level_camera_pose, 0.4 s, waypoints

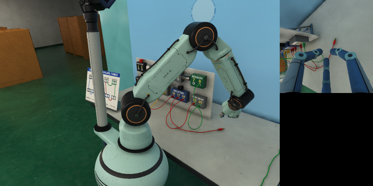R 447 570 896, 10 74 67, -12 68 -73, 24, tips 0 -20 146, 17 10 147, -17 10 147. Base. Camera 738, -3 41 91, 100 7 0
R612642474510574567488568427024t500500500i500500500m500500500 B500500500

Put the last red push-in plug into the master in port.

R608646480524589540455546423024i500500501m499501500
